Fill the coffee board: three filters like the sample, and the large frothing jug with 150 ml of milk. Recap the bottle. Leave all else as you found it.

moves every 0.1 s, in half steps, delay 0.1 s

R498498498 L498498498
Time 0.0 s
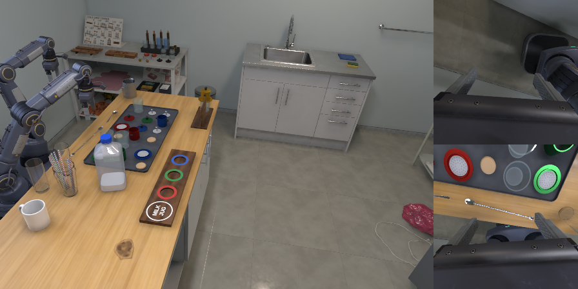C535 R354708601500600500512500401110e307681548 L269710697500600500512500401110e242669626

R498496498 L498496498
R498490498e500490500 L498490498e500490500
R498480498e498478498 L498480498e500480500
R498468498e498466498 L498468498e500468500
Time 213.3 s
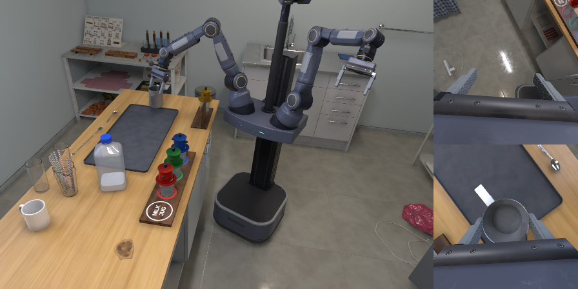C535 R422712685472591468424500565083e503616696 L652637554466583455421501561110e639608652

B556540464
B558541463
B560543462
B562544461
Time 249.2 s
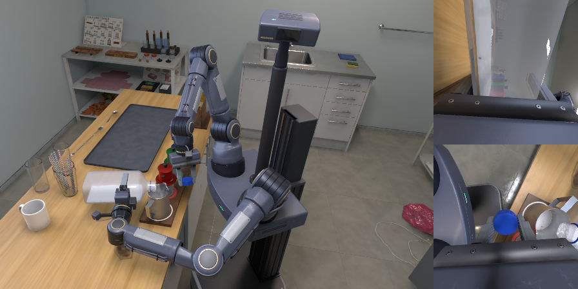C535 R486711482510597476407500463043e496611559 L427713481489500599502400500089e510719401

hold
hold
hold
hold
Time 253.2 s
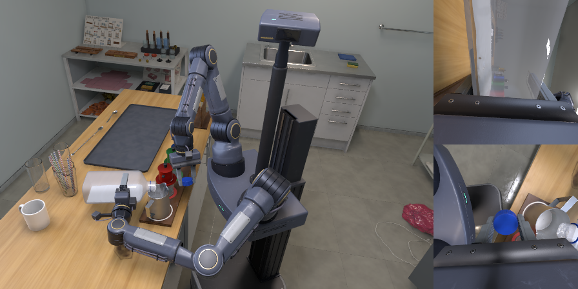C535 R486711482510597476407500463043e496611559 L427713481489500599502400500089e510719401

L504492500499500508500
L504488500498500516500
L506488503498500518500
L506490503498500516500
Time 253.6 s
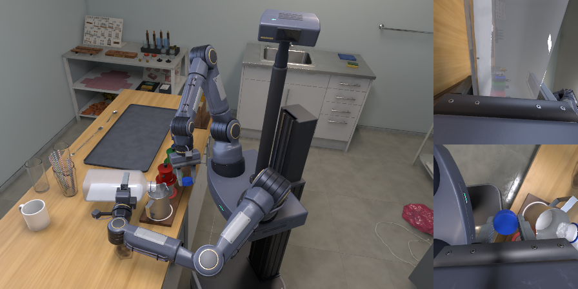C535 R486711482510597476407500463043e496611559 L428712481489500599509400501089e510719401

L506490501498500514500e502508502
L506490501500500514500
L506488503500500514500
L506488503498500514500
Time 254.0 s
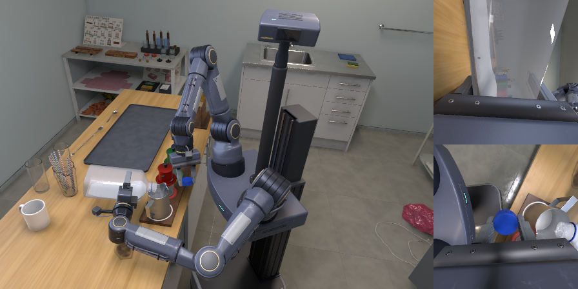C535 R486711482510597476407500463043e496611559 L429711481488500599519402502089e510720401

L508488503498500514500
L508490501499500512500
L506494501499500508500
hold
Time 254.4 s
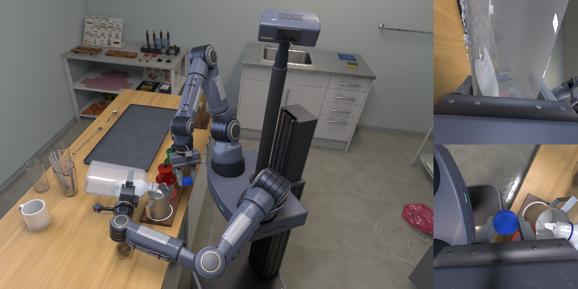C535 R486711482510597476407500463043e496611559 L430709481488500599527404503089e511720401

L502498502
hold
hold
hold
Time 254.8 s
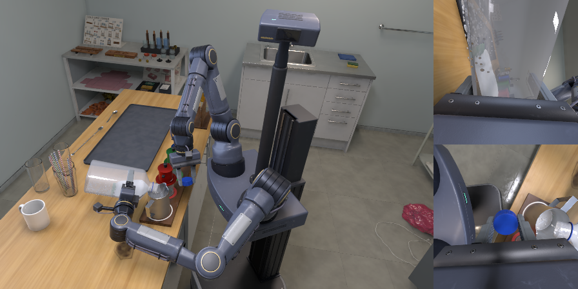C535 R486711482510597476407500463043e496611559 L430709481488500599528404503089e511720401

hold
hold
hold
L502498502500500498500
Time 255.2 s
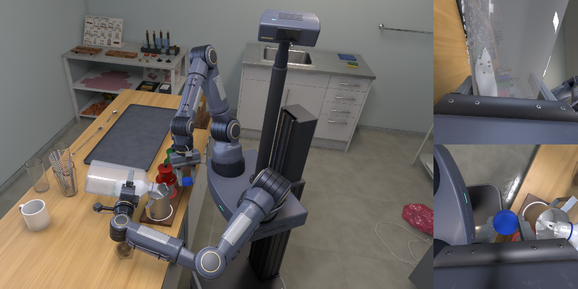C535 R486711482510597476407500463043e496611559 L430709481488500599528404503089e511720401

L498502502501500492500
L496508500502500484500
L494512499503500478500
L494512499503500478500
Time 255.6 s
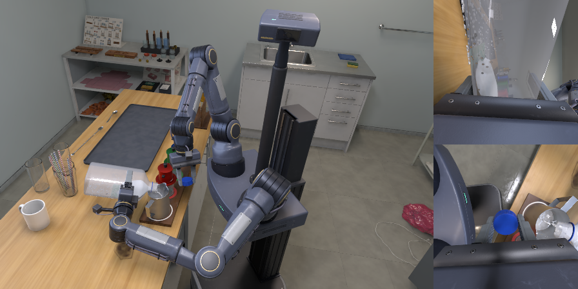C535 R486711482510597476407500463043e496611559 L429710481489500599521402502089e511720401

L496512502503500478500
L498510502503500478500
L500506502
hold
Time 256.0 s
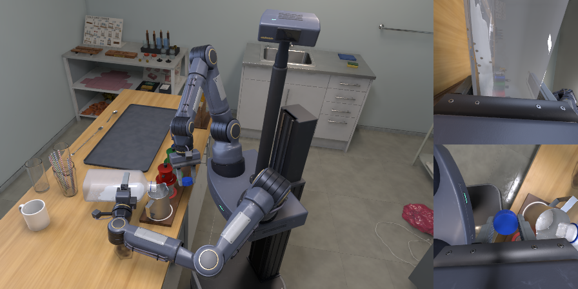C535 R486711482510597476407500463043e496611559 L428713481489500599505400501089e510719401

L502498500500500500500
hold
hold
hold
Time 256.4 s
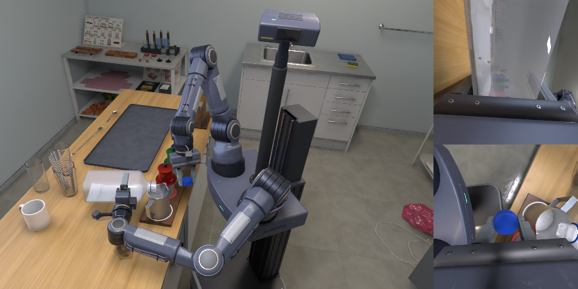C535 R486711482510597476407500463043e496611559 L428713481489500599504400501089e510719401

hold
hold
hold
hold
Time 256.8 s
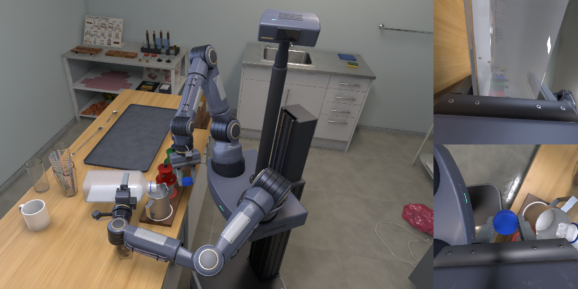C535 R486711482510597476407500463043e496611559 L428713481489500599504400501089e510719401

hold
hold
hold
hold
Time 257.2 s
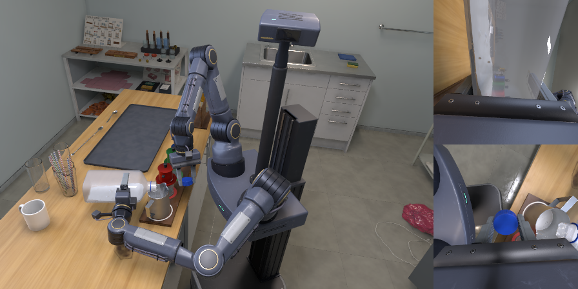C535 R486711482510597476407500463043e496611559 L428713481489500599504400501089e510719401

hold
hold
hold
hold
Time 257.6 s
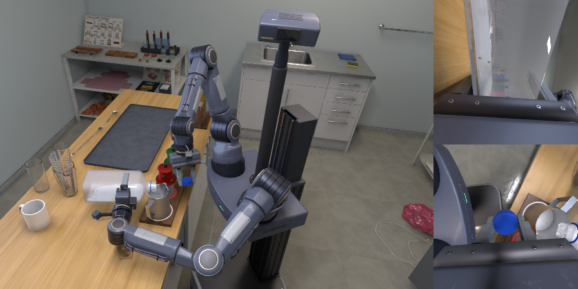C535 R486711482510597476407500463043e496611559 L428713481489500599504400501089e510719401

hold
hold
hold
hold
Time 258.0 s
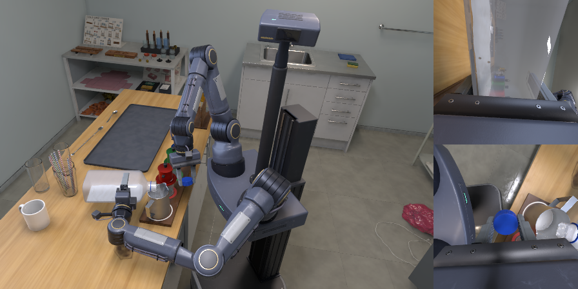C535 R486711482510597476407500463043e496611559 L428713481489500599504400501089e510719401

hold
hold
hold
hold
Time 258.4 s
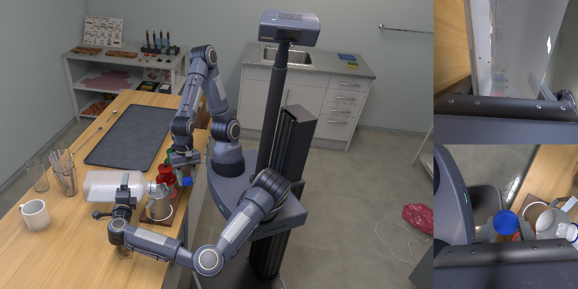C535 R486711482510597476407500463043e496611559 L428713481489500599504400501089e510719401

hold
hold
hold
hold
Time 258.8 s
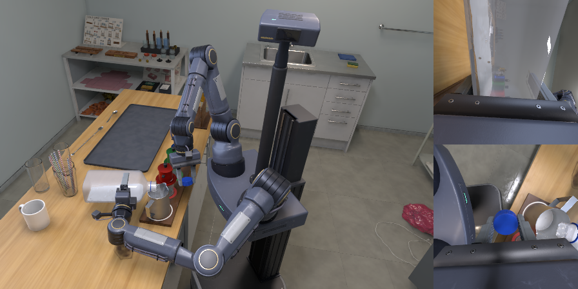C535 R486711482510597476407500463043e496611559 L428713481489500599504400501089e510719401

hold
hold
hold
hold
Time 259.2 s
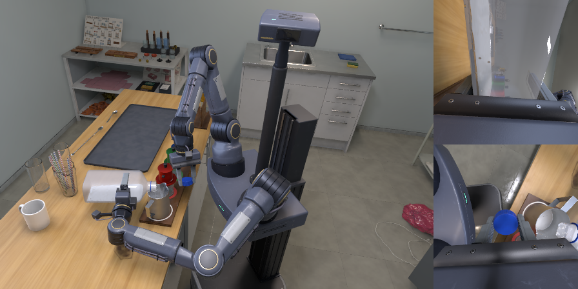C535 R486711482510597476407500463043e496611559 L428713481489500599504400501089e510719401

hold
hold
hold
hold
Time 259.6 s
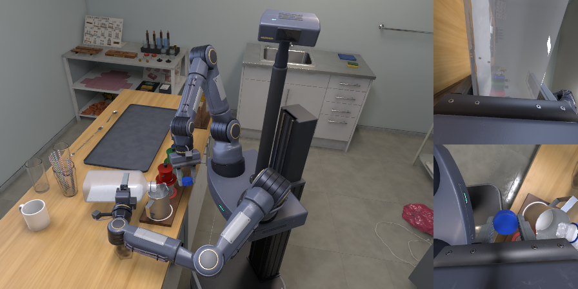C535 R486711482510597476407500463043e496611559 L428713481489500599504400501089e510719401

hold
hold
hold
hold
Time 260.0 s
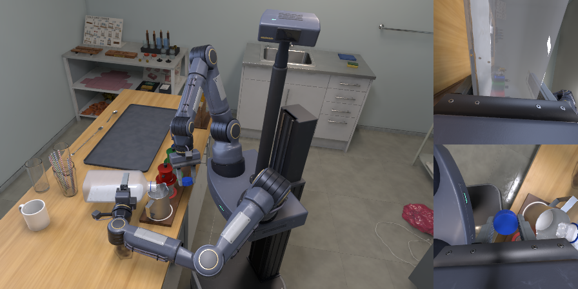C535 R486711482510597476407500463043e496611559 L428713481489500599504400501089e510719401

hold
hold
hold
hold
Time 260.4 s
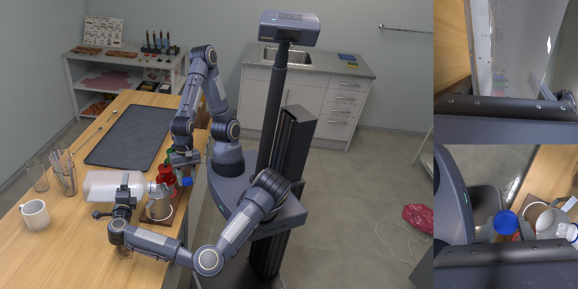C535 R486711482510597476407500463043e496611559 L428713481489500599504400501089e510719401

hold
hold
hold
hold
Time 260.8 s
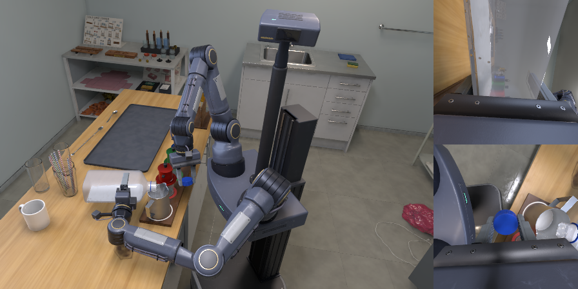C535 R486711482510597476407500463043e496611559 L428713481489500599504400501089e510719401

hold
hold
hold
hold
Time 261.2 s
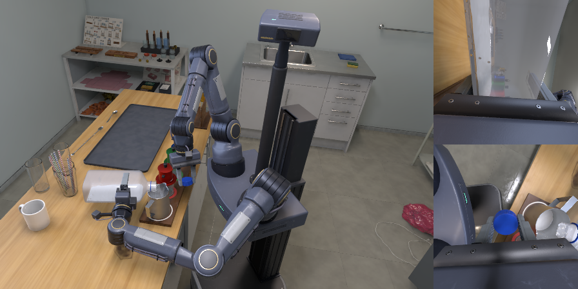C535 R486711482510597476407500463043e496611559 L428713481489500599504400501089e510719401

hold
hold
hold
hold
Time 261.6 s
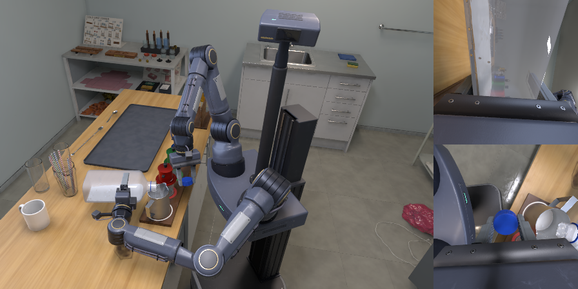C535 R486711482510597476407500463043e496611559 L428713481489500599504400501089e510719401

hold
hold
hold
hold
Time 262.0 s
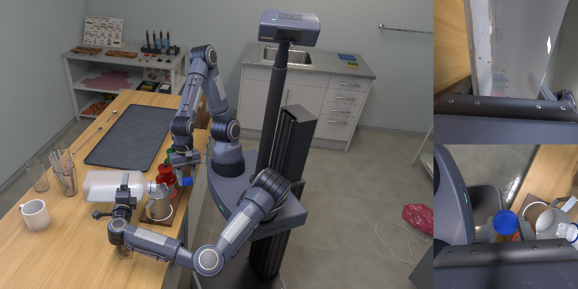C535 R486711482510597476407500463043e496611559 L428713481489500599504400501089e510719401

hold
hold
hold
hold
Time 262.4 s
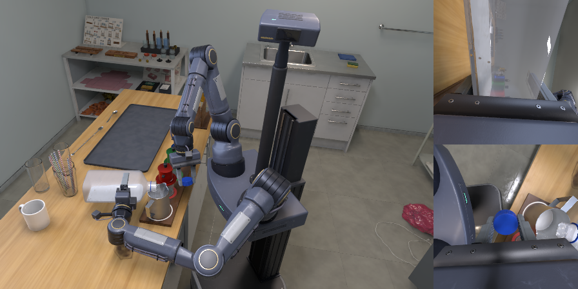C535 R486711482510597476407500463043e496611559 L428713481489500599504400501089e510719401

hold
hold
hold
hold
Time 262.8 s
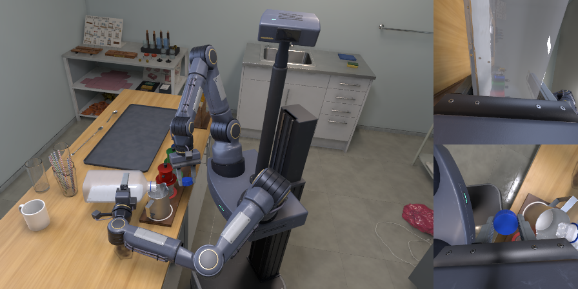C535 R486711482510597476407500463043e496611559 L428713481489500599504400501089e510719401

hold
hold
hold
hold
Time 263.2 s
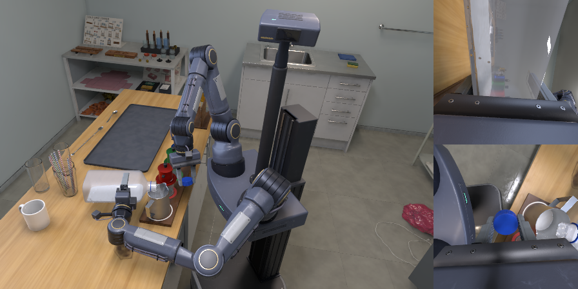C535 R486711482510597476407500463043e496611559 L428713481489500599504400501089e510719401

hold
hold
hold
hold
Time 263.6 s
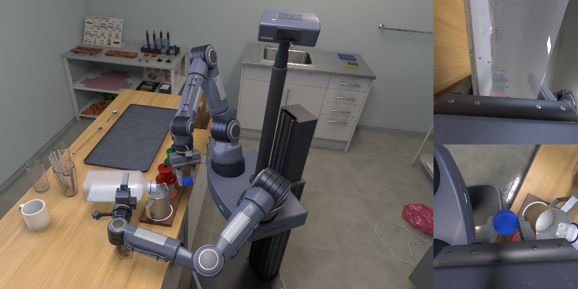C535 R486711482510597476407500463043e496611559 L428713481489500599504400501089e510719401

hold
hold
hold
hold
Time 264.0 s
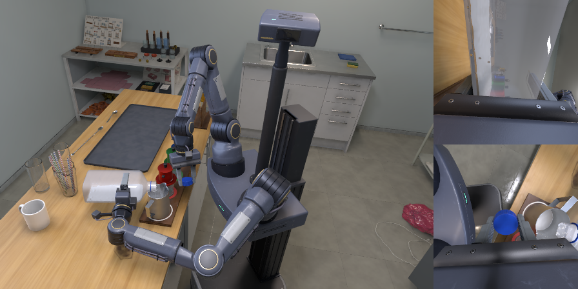C535 R486711482510597476407500463043e496611559 L428713481489500599504400501089e510719401

hold
hold
hold
hold
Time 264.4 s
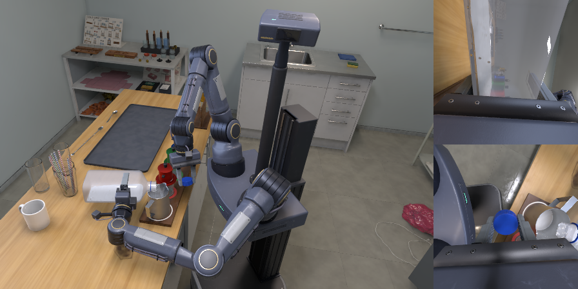C535 R486711482510597476407500463043e496611559 L428713481489500599504400501089e510719401

hold
hold
hold
hold
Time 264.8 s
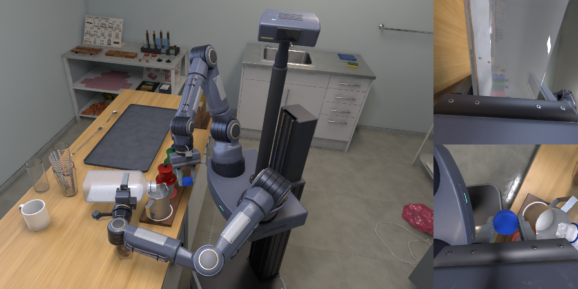C535 R486711482510597476407500463043e496611559 L428713481489500599504400501089e510719401

hold
hold
hold
hold
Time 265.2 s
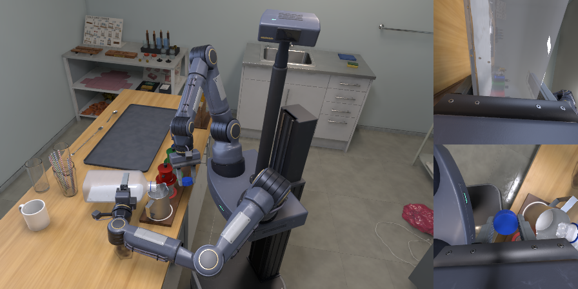C535 R486711482510597476407500463043e496611559 L428713481489500599504400501089e510719401

hold
hold
hold
hold
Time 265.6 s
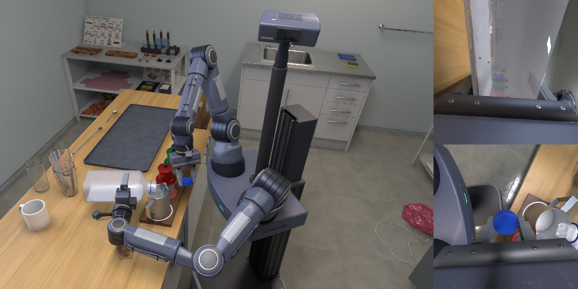C535 R486711482510597476407500463043e496611559 L428713481489500599504400501089e510719401

hold
hold
hold
hold
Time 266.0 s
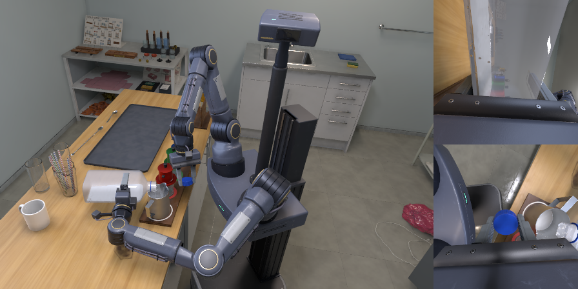C535 R486711482510597476407500463043e496611559 L428713481489500599504400501089e510719401

hold
hold
hold
L502498502e499484494
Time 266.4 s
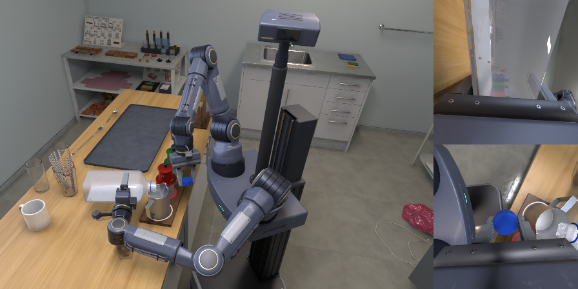C535 R486711482510597476407500463043e496611559 L428713481489500599504400501089e510719401

Le498460486
Le494442483
Le494436485
Le493436489
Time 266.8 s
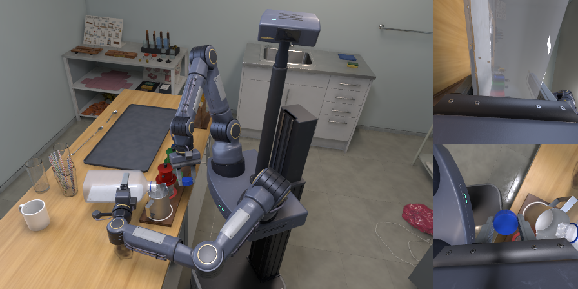C535 R486711482510597476407500463043e496611559 L428713481489500599505400501089e509712399

Le491438495
Le490436499
Le485436504
Le487454507
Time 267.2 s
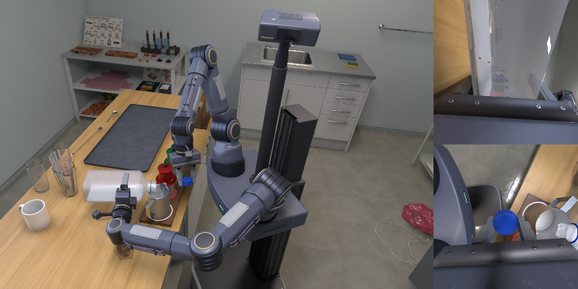C535 R486711482510597476407500463043e496611559 L428713481489500599505400501089e507699397

hold
L502498500
hold
hold
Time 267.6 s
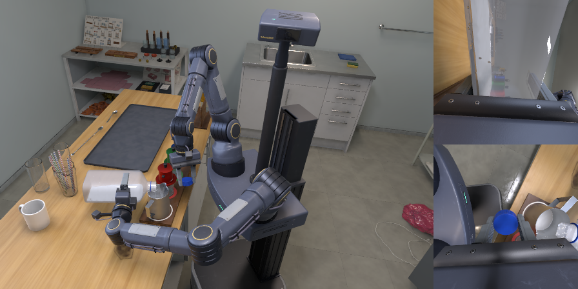C535 R486711482510597476407500463043e496611559 L428713481489500599505400501089e506693398

hold
hold
hold
hold
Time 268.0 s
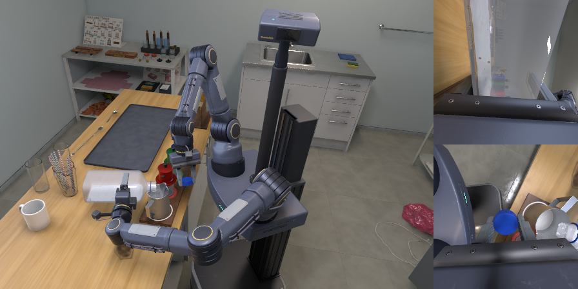C535 R486711482510597476407500463043e496611559 L428713481489500599505400501089e506693398

hold
hold
hold
hold
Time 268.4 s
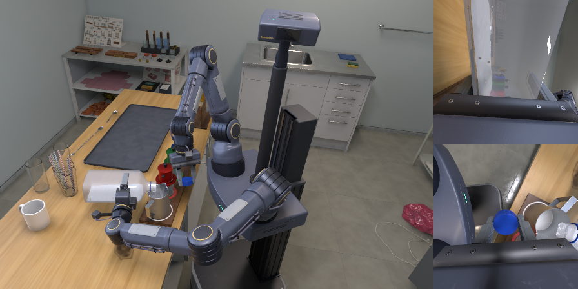C535 R486711482510597476407500463043e496611559 L428713481489500599504400501089e506693398

hold
hold
hold
hold
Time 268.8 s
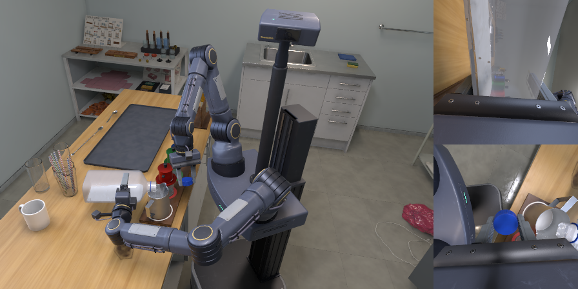C535 R486711482510597476407500463043e496611559 L428713481489500599504400501089e506693398

hold
hold
hold
hold
